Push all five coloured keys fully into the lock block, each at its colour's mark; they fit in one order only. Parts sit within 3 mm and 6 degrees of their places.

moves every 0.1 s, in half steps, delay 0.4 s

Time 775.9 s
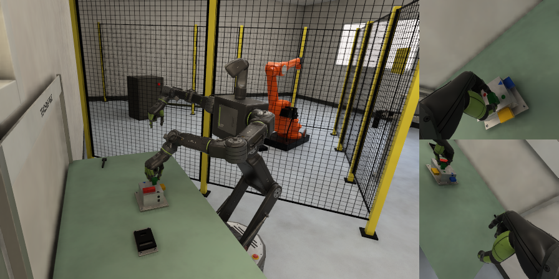C520 R426612621500600500434500425040t515509624i515584625m506543574r490540566l479539560e473580706 L442645510501600502591498542012t515473624i516437625m507454563r490457556l478459551e531592480

L504504500
L504500500
L502500500
hold
hold
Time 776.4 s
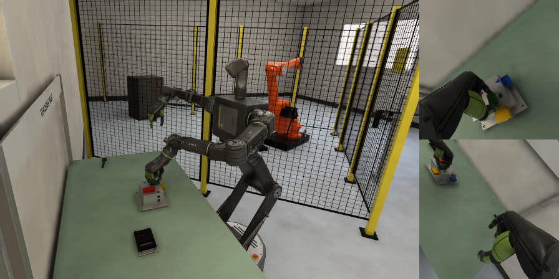C520 R426611621500600500434500425040t515509624i515584625m506543574r490540566l479539560e473580706 L442648510500600502591499542012t515473624i516437625m507454563r490457556l478459551e531594480

R484508495502504502500t500504500i500496500 Lt503479494i503521493
R461518491502508504500t501516499i502484499m500500498r500500498l500500498 Lt500501500i500501500
R439530489504512504500t500506500i500494500m499500500r499500500l500500499 Lt500502500i500498500
R423536486504516506500t501519498i502483498m500500498r500500498l500500498 Lt500504500i500496500
R410544483507520508500t499494500i499507500m500500501r500500501l500500501 L504500500t500508500i500490500m500500502r500501502l500501502
R404546481507520508500 L504496500t500516499i500480499m500502507r500500504l500501504
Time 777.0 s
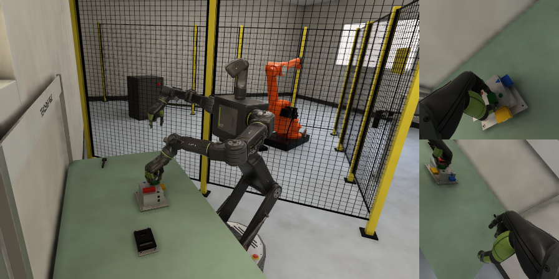C520 R425612621500600500433500426040t515509624i515584625m506543574r490540566l479539560e472580706 L442648510501600502591498542012t515473624i515437625m507454563r490457556l478459551e531594480

R404548481507520508500i499511501 L504476498t500512500i500479499m500502507r500502506l500501503
R404546481509520509500 L510450495t500507500m500502508r500501503l501501505
R402546481509522509500 L533430487500502500500t500501500i500499500m500500505r500503504
R402548481509522507500e444504428 L562426475500504500500t500499500i500504501m500500504r500502503l501501504e552460466
R402546479509520507500e446504420 L589438461i500505501r500501503l500500502e579462458
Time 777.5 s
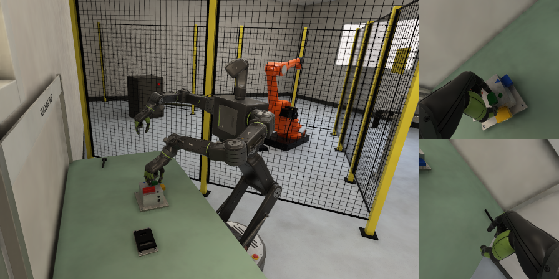C520 R405622617497600505423501436022t515521624i516573625m506543573r490540565l479539559e459579696 L442648510501600502591498542021t515479624i515431625m507455563r490458557l478459552e531594480

R402544479509520507500 L607456454500504500500r500500502e601476458
R402548481508522505500 L613466453l500500501e614480463
R402548483508522505500 L613466453500504500500r500499501
R413548485508518505500 L613466453500504500500
R429542487506514506500 L613464453500504500500
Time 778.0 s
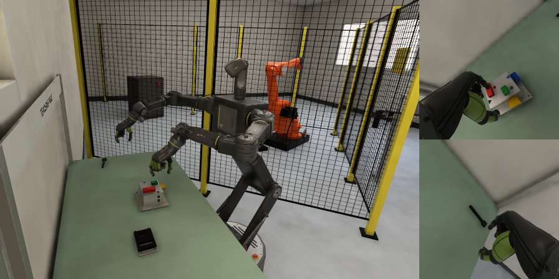C520 R374637612493599515411501453034t514513624i515581625m506543574r490540566l479539559e444580678 L454632505501600502591499541036t515488624i515417625m507457574r490461564l479461559e542586473

R459540491504510506500 L615466453500506498500
R484532497 L615466453
R496518502 L613464453500504500500
L609466456500504500500
R502498500 L603468456500504500500
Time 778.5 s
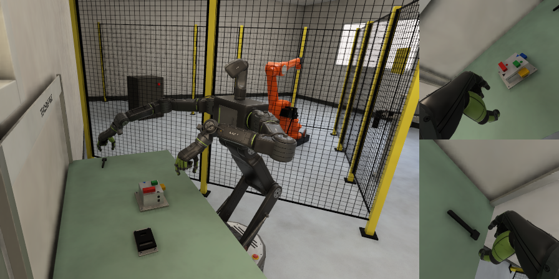C520 R351650608494597523405501469034t514513624i515581625m506543574r490540566l479539559e434587651 L481624493500600501593500538035t515488624i515418626m507457574r490460566l478461560e576581466

R502498500500500500500 L591472461500504500500
L568478471
R500498500 L545484481
L523492490
hold
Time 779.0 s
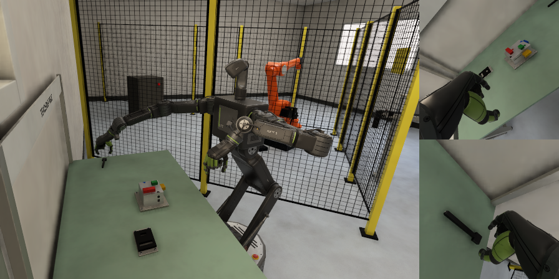C520 R347655608492597525404500472034t514513624i515581625m506543574r490540566l479539559e434591647 L512615481500600501594500534035t515488624i515418626m507457574r490460566l478461560e612579477

hold
hold
hold
hold
R502496502
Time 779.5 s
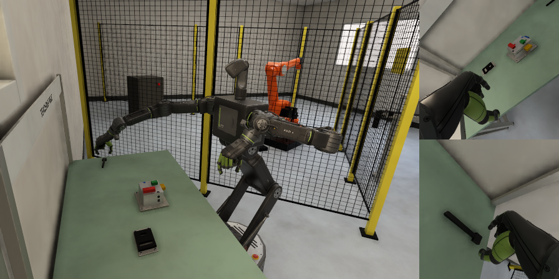C520 R347656608492597525404500472034t514513624i515581625m506543574r490540566l479539559e434591646 L525611474500600501594500533035t515488624i515418626m507457574r490460566l478461560e623579484

hold
R502496502
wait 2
R500520504500502500500t501506501i500495500
R500540506
R500546504i500495500
R500538504500502500500t500504500i500495500e502514480
R502522502t500504500i500495500
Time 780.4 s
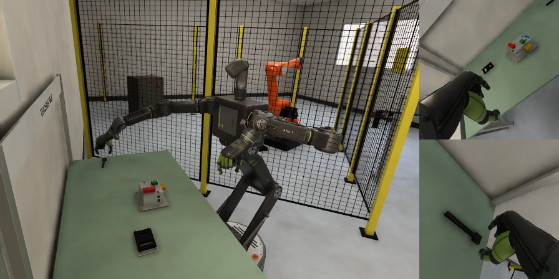C520 R347655608492597525404500472034t514513624i515581625m506543574r490540566l479539559e434590646 L525611474500600501594500533035t515488624i515418626m507457574r490460566l478461560e623579484

R502502500498500500500t500504500i500495500
R502498502t500505500i500495500
Rt500505500i500495500
Rt500505500i500495500
Rt500505500i500494500
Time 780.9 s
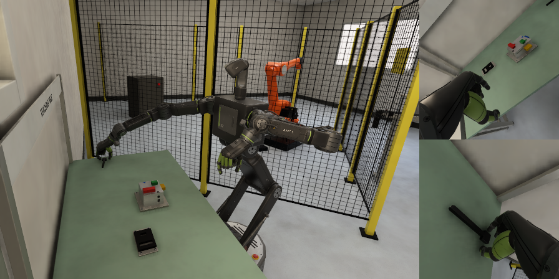C520 R347665608493597525404500473025t515519625i515574626m506543574r490540566l479539559e434595642 L525611474500600501594500533035t515488624i515418626m507457574r490460566l478461560e623578484

Rt500505500i500494500
Rt500503500i500497500
Rt501515495i502486495m500500499r500500499l500500499
Rt503530489i505472488m500500497r500500497l500500497
Rt504540481i507462480l501500497
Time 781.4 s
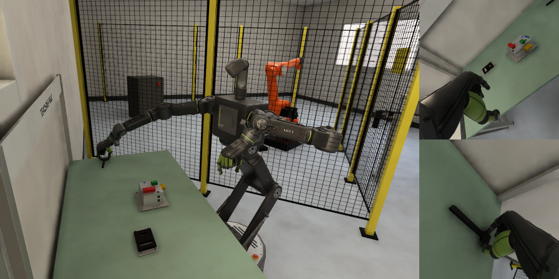C520 R346665608493597524404500473013t515526625i515566626m506543574r490540566l479539559e435595642 L525611474500600501594500533035t515488624i515418626m507457574r490460566l478461560e623578484

Rm500500497r500500497
Rm500500497r500500497l501501498
R502494502i507462480m500500497l500500498
R502474502i507462480m500500497r500500497l500500498
R500452502m500500497r500500497l500500498
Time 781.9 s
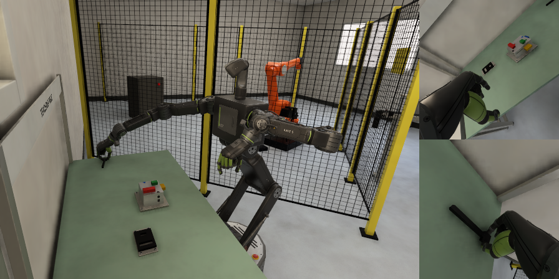C520 R346665608493597524404500473010t516529624i515563625m506544572r490540564l479539557e435595642 L525611474500600501594500533035t515488624i515418626m507457574r490460566l478461560e623578484

R500430502
R502418500t505538482m500500497r500501497l500501498
R502428500 L502498502
R502450502
R500474502m500501498r499501499l500501499
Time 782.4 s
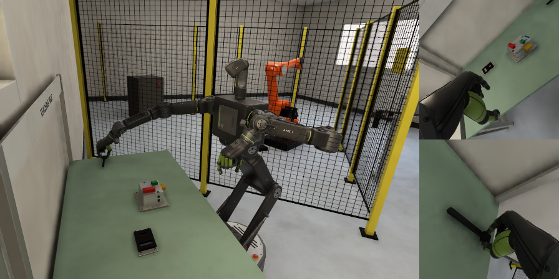C520 R346662608493597525404500473009t515530624i516564625m506544568r490540560l479540555e434592644 L525611474500600501594500533035t515488624i515418626m507457574r490460566l478461560e623578484

R500490500
hold
Rr500502499l500500499
B500500501
B501503506
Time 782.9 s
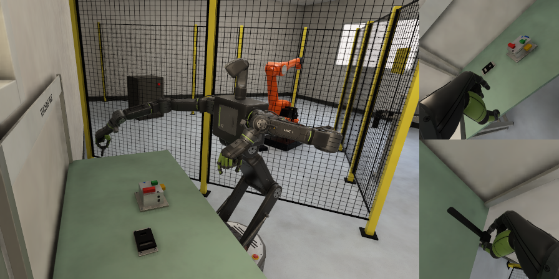C520 R346645608493597525404500473009t515530624i516564625m507544564r490541557l478541552e434586648 L525611474500600501594500533035t515488624i515418626m507457574r490460566l478461560e623578484

L502498502 B502508515
B504514526
L506502496500502500500 B505520537
L506502494 B506526547
B506530556
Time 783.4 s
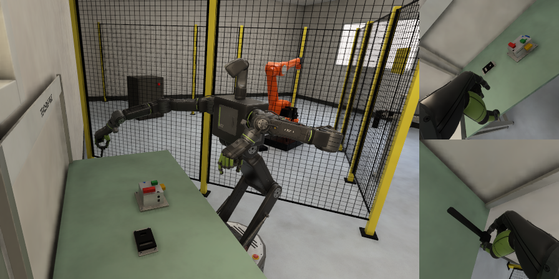C520 R346645605493597524404500472009t515530624i516564625m507545563r490543556l478541551e434586647 L527611474500600500594500534035t515488624i515418626m507457574r490460566l478461560e624578484

B507533563
B508537569
B508539573
B508540576
B508541578
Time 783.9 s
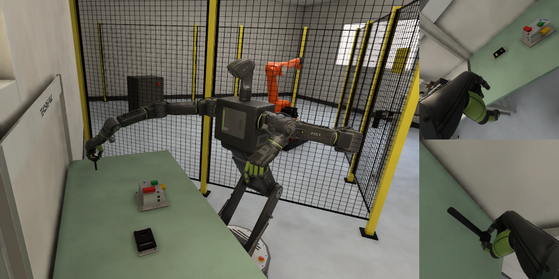C520 R353645557489597523410500456009t515530624i516564625m507545563r490543556l478541551e432586617 L554611459500600501587499549035t515488624i515418626m507457574r490460566l478461560e645578486

B508541577
B508541576
B508539573
Rt506538482 B507536567
B507533561
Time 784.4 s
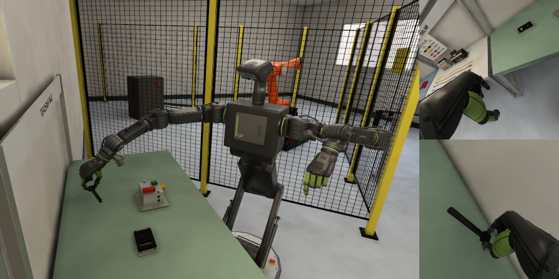C520 R379645490484597519425500434009t515530624i516564625m507545563r490543556l478541551e441586564 L598611446500600501572500570035t515488624i515418626m507457574r490460566l478461560e682578497

B506528553
L496496504 B505523544
B504518535
B504513525
B502507513
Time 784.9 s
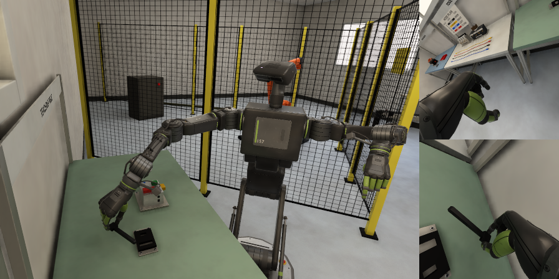C520 R427645425478597514446500416009t516530624i515564625m507545563r490543556l478541551e463586517 L650611445500600500549500587035t515488624i515418626m507457574r490460566l478461560e713578516

hold
hold
hold
hold
hold
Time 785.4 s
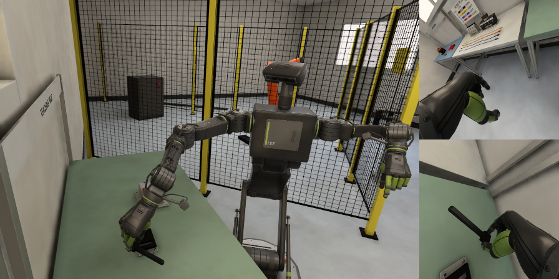C520 R448645406477597512455500411009t516530624i515564625m507545563r490543556l478541551e477586498 L667611449500600500540500592035t515488624i515418626m507457574r490460566l478461560e725578527

R505498510500490500500
R507500519500478500500
R508502529500466500500
R513504537500456498500
R513504541500452498500
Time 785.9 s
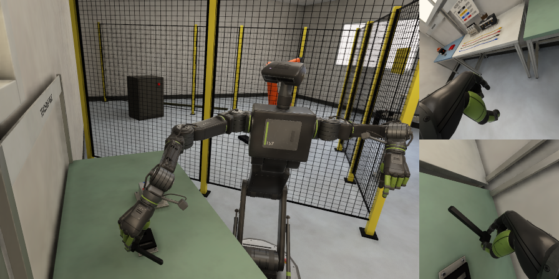C520 R447645407477597511456500410009t516530624i515564625m507545563r490543556l478541551e476586498 L666611449500600500540500592035t515488624i515418626m507457574r490460566l478461560e725578527

R515504541500448498500
R517506541500446498500
R515508543500448498500
R515506543502448498500
R515506543502448498500
